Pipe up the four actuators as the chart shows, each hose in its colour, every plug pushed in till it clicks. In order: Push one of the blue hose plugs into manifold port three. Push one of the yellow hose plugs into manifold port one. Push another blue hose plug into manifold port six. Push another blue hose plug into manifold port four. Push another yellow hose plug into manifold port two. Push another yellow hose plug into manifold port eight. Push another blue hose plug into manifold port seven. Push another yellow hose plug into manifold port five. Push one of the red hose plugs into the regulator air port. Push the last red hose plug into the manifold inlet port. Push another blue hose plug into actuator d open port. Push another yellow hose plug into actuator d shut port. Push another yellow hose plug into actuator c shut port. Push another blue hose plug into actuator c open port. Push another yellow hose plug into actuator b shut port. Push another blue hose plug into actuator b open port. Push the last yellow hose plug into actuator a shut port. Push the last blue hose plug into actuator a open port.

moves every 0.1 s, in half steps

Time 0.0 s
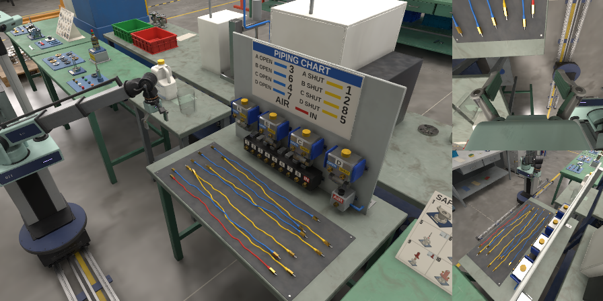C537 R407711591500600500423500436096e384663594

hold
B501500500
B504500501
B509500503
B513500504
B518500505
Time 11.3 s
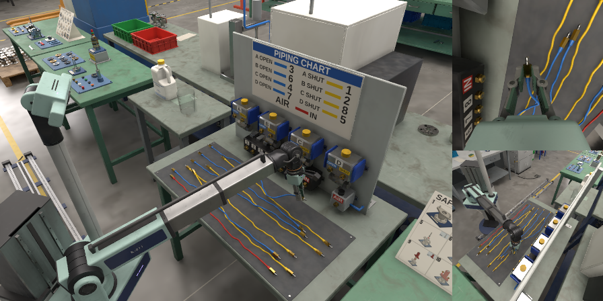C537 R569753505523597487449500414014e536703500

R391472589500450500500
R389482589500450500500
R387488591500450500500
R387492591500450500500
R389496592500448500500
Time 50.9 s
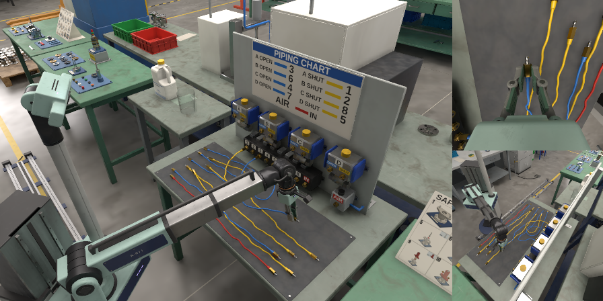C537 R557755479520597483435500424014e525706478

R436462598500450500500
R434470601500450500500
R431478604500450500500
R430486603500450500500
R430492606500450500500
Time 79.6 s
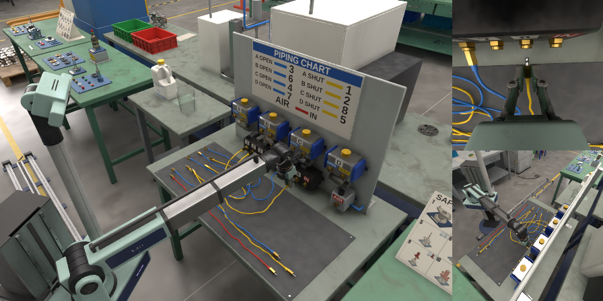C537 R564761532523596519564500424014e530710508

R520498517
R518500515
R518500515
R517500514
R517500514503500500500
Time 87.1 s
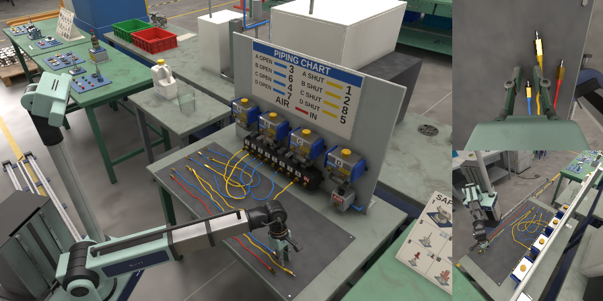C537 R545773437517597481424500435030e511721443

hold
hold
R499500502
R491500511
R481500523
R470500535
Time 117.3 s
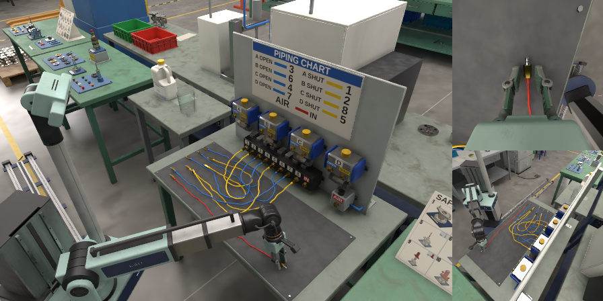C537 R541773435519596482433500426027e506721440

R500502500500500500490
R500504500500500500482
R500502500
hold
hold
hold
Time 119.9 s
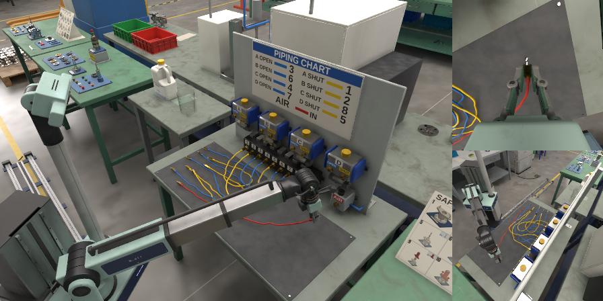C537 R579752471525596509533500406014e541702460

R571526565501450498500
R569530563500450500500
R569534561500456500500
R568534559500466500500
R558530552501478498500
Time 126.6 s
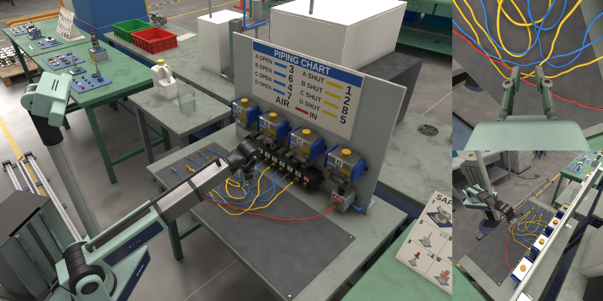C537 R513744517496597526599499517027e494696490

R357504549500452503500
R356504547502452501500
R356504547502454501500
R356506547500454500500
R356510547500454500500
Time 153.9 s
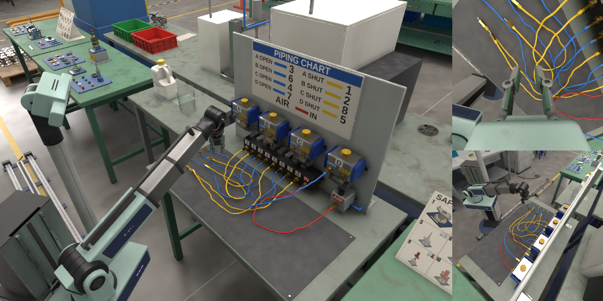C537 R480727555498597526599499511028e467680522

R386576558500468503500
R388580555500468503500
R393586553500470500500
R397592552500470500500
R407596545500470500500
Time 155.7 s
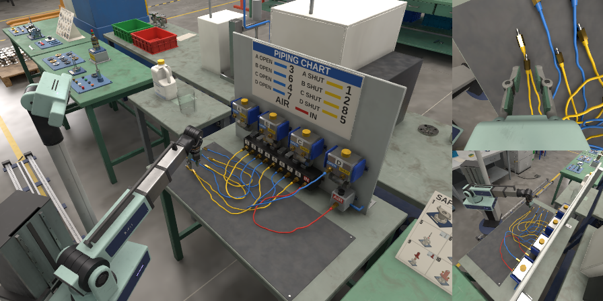C537 R449760571489597524590500544028e443710536

R500548500516492509500
R500554500514492509500
R500550500510494506500
R500540500
R500526500
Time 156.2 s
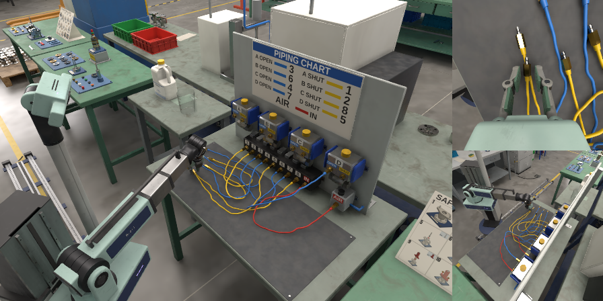C537 R449770571483594531587500548028e445720532

hold
hold
R500502500500500500472
R500500500
hold
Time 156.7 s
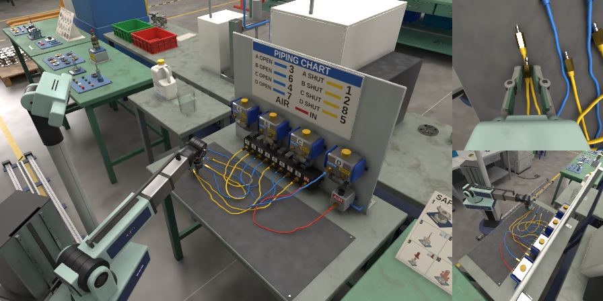C537 R449771571482593531587500549015e445721532

hold
hold
hold
R501478498
R504454498500502500500
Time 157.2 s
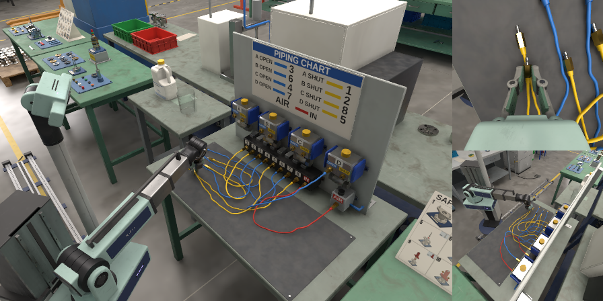C537 R449770571482593531587500549014e445721532

R512422492500510500500
R521398484498518499500
R536382473498524499500
R551376461498528499500
R568382447498530499500
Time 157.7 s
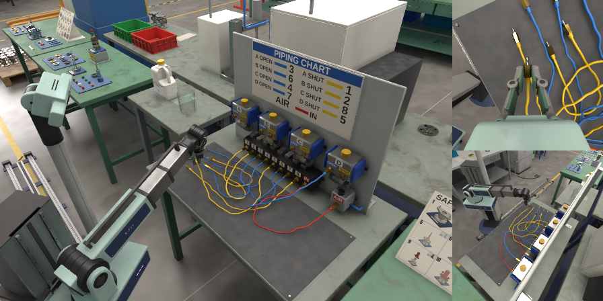C537 R455750567487594533593500537014e447705529

R581390438497530500500
R592404428497530500500
R601416423497530500500
R606426417498532499500
R610434415498532499500
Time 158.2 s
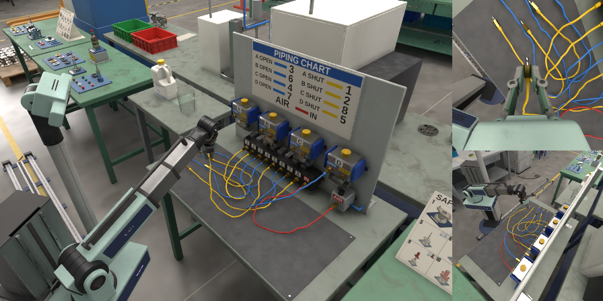C537 R471733554493594533598500519014e459688517

R613444412498532499500
R616450412497530500500
R617458410496530499500
R618464409496530499500
R618468409496530499500
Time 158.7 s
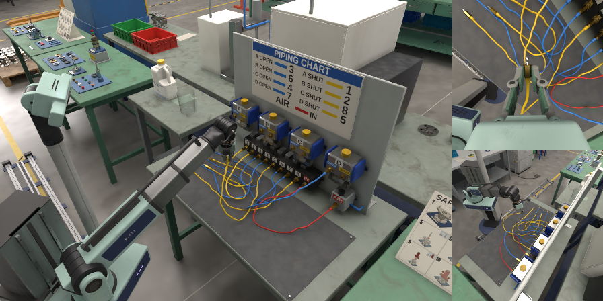C537 R493723536500595532600500498014e476679503

R620472407497532500500
R621476408497532500500
R622478407497532500500
R622480407497530500500
R622482407497530500500
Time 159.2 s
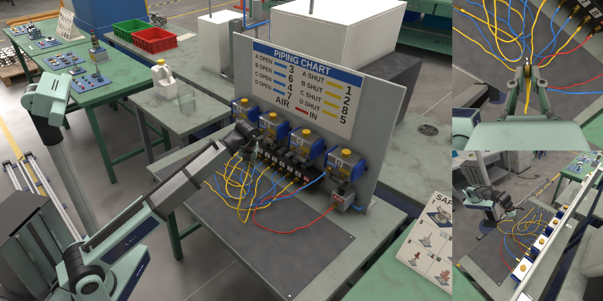C537 R517718518506595530597501477014e494674489

R622482407497530500500
R623482410497532500500
R623484410497532500500
R624484411497532500500
R627486411497530500500
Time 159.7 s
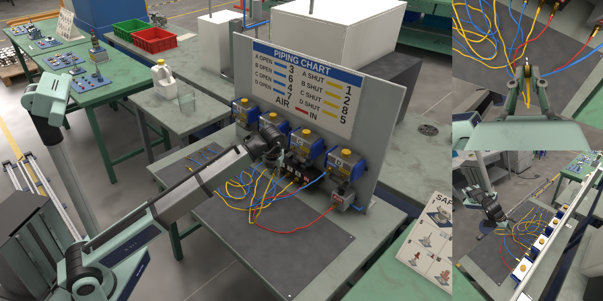C537 R543715499512596527590501456014e513670476

R629486412497530500500
R629486415497530500500
R631488419497532500500
R634490424497532500500
R636496434497532500500
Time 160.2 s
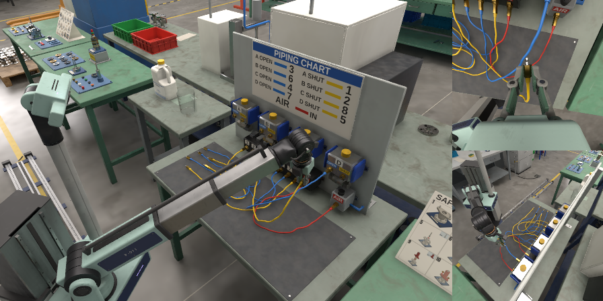C537 R569712483516596522578501438014e535667464

R637506461497530500500
R634520492497530500500
R622532526497526500500
R605538549498522499500
R580536551
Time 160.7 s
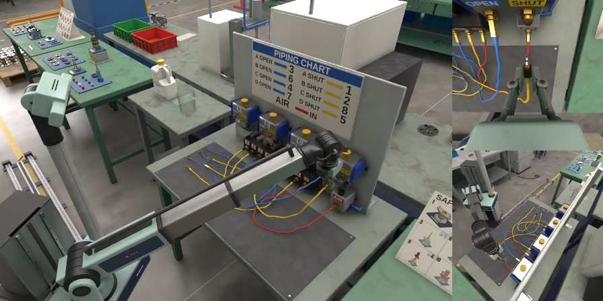C537 R593717484519597517566500425014e557669466

R558530546
R535518530
R518510515500502500500
hold
hold
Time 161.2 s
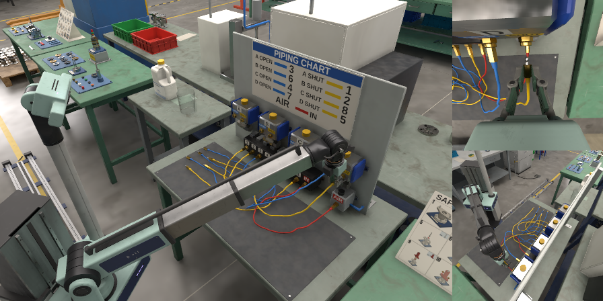C537 R599720488520596517564500423014e564673472

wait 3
R506498505
R512498510
R518498515
R520498517
R520498517
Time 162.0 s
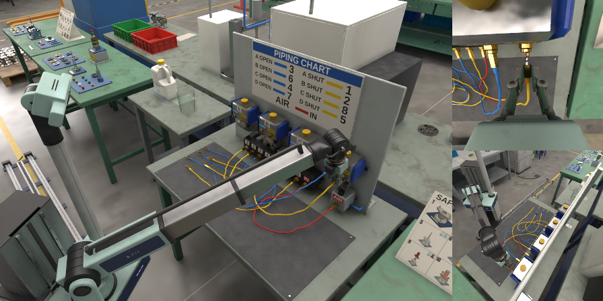C537 R601720490520597517564500423014e567673474

R517500517
R516500516
R514500514
R514500512
hold
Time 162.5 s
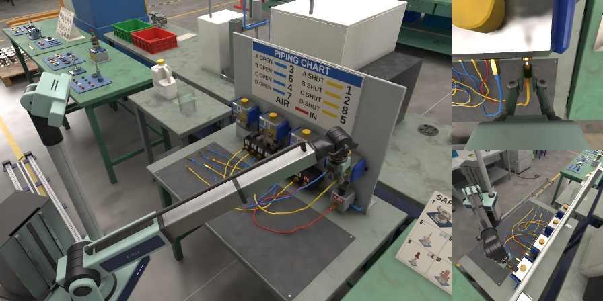C537 R604720493519597517564500423014e570672476

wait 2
R512500507503500497500
R515500510
R518500515
R520500517
hold
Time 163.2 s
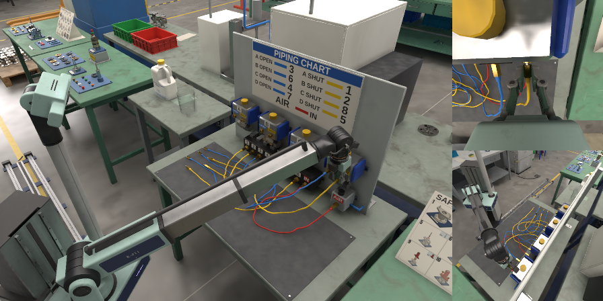C537 R604720493519597517564501424014e571672477

R520500514502500494500
hold
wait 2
R506500505501500498500
R502500501
R498500499500500500500
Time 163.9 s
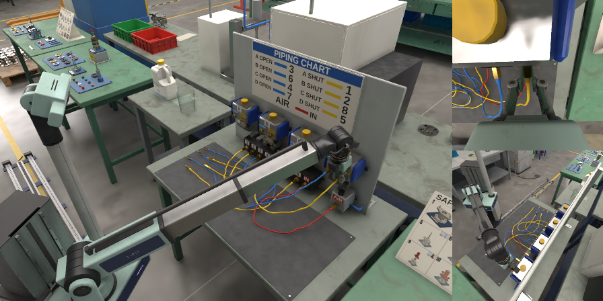C537 R605720494520597517564500424014e571672477

R497500497
R495500496
hold
hold
R495500496499500502513
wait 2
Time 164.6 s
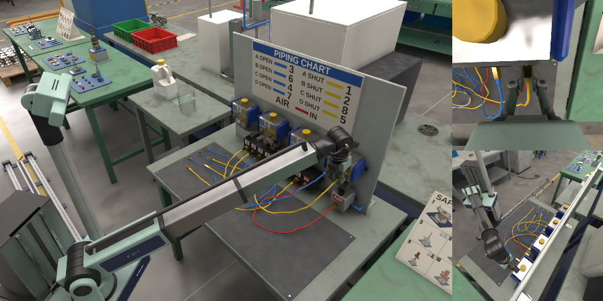C537 R605720494520597517564500424016e570672477

hold
hold
hold
R497488497
R492472494
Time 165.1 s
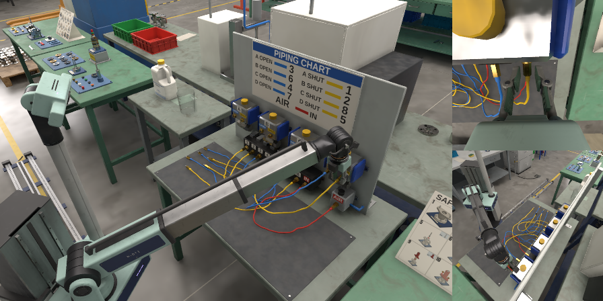C537 R604720493519597517564500423027e570672476

R480446486501496498500
R464424480501490498500
R438420490500484500500
R409432512500478500500
R387454538500472500500
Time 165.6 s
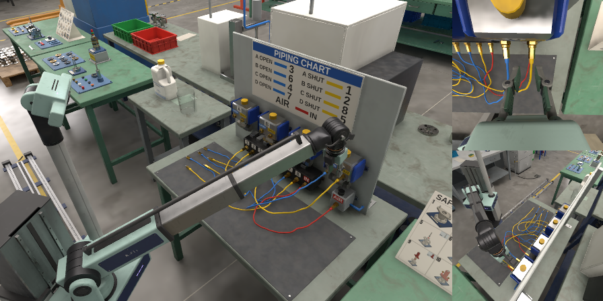C537 R596707491519597518569500428027e563661474

R374472556500468500500
R369482565500468500500
R368490570499468502500
R369492575500466500500
R369496575500466500500
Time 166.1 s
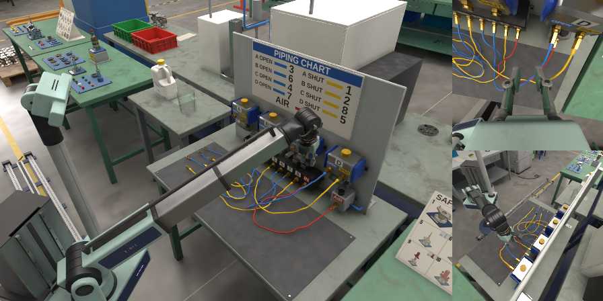C537 R571703504515597522583500445027e541658483

R370500577500466500500
R370502577500468500500
R370506577500468503500
R370508577500468503500
R370514577500466503500
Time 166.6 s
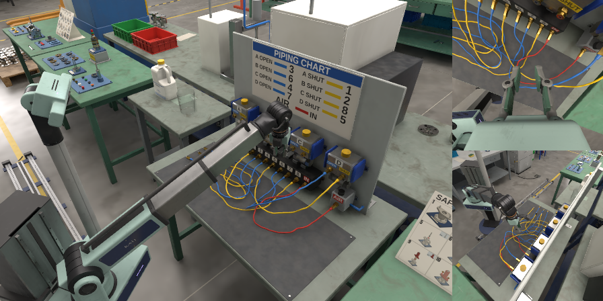C537 R546704519509597524593500464027e520659494

R372518575500466500500
R372522575500466500500
R372526575500466500500
R372532575500466500500
R375536575502468501500
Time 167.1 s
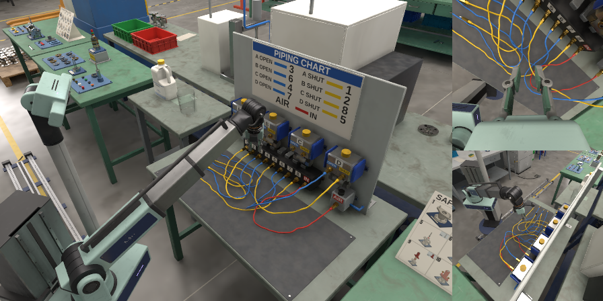C537 R521708534504597525599499486027e500663506

R376540573502468501500
R377542572502468501500
R377546572500466500500
R377550572500466500500
R378554570500466500500
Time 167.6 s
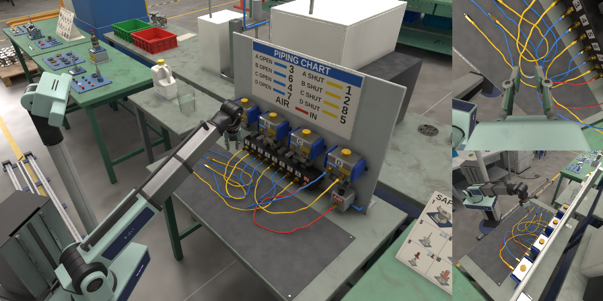C537 R499715547499597526600500506027e481671518

R380558572500468500500
R381560570500468500500
R383562569502468501500
R384566567500466503500
R385570565500466503500
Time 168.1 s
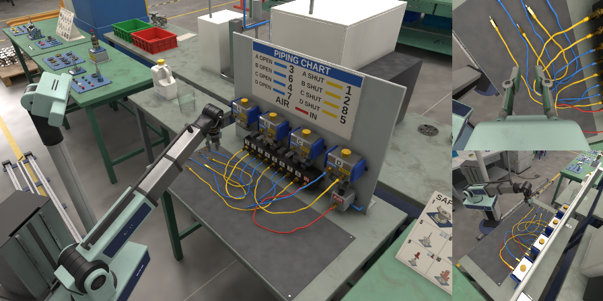C537 R474728562493597525595500530027e463682530

R387572567500466500500
R388576565500468500500
R392580563500468500500
R395588560500468500500
R404592555502468501500
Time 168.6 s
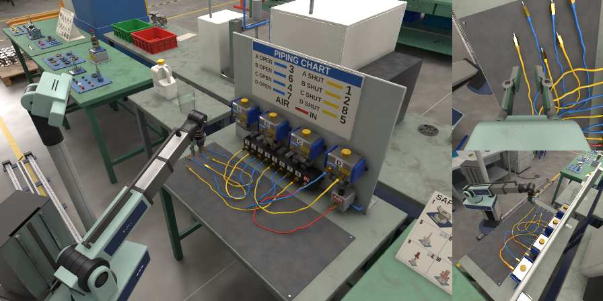C537 R452743575487597522586500551027e447695542

R419594547502470501500
R439588535502476501500
R461576522500482500500
R480556512
R491532505
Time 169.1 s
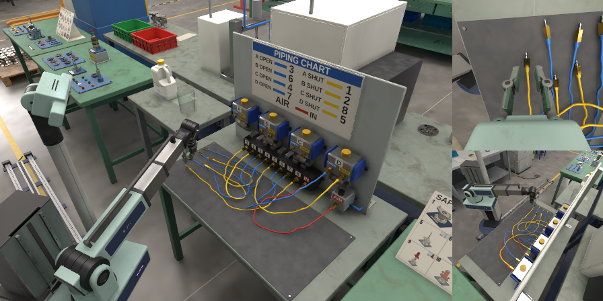C537 R441760582484597520577500563027e439709548

hold
hold
hold
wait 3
R500516500
R500534500500498500500
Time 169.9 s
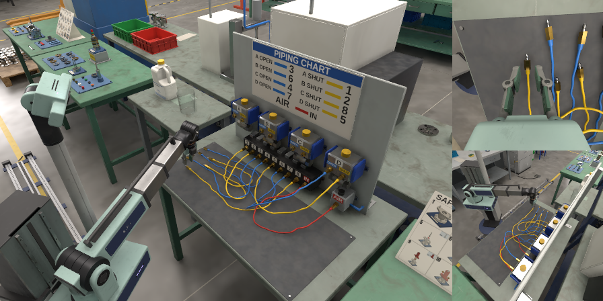C537 R440762582484597520577500564027e438711549

R500550500
R500556500
R500552500
R500540500
R500526500
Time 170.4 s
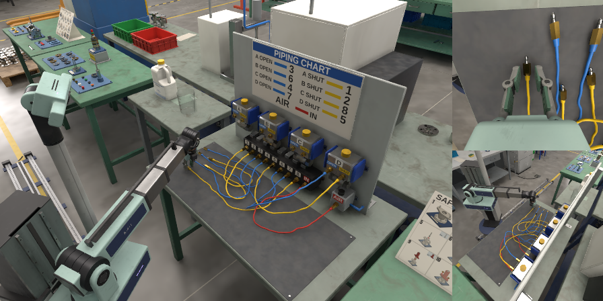C537 R440771582483597520576500565027e438719549

hold
hold
R500502500500500500490
R500502500500500500490
R500502500500500500490
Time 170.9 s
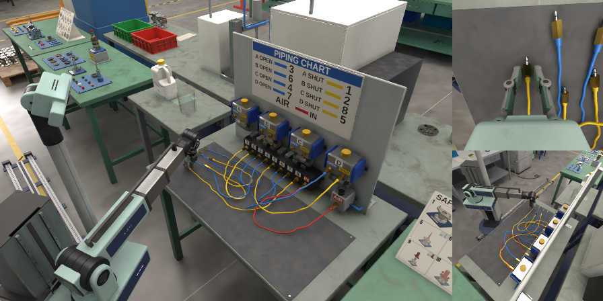C537 R440773582483597520576500565024e438721548

R500502500500500500491
R500502500500500500491
R500502500500500500492
R500502500500500500493
R500502500500500500493
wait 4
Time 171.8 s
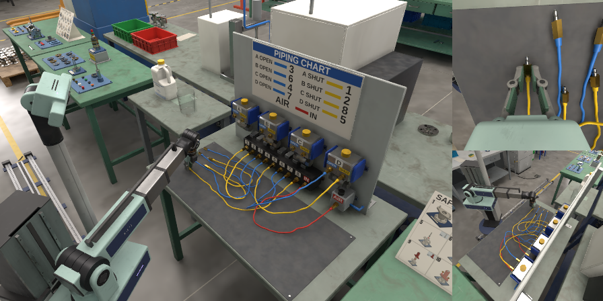C537 R440773582483597520576500565014e438721548

R500482500
R503458500500502500500
R508426496500510500500
R516402490500520500500
R528384482500530500500
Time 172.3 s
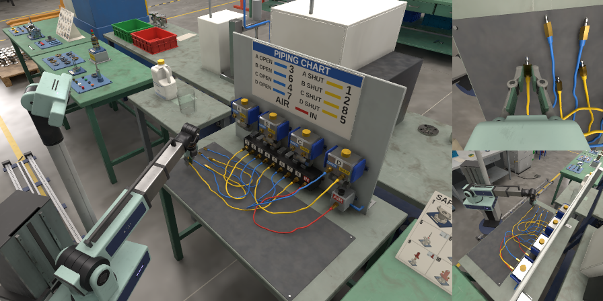C537 R441764581484597521579500561014e439713548

R542376472500536500500
R556376461500540500500
R570382451500540500500
R582394443500540500500
R592404437500540500500
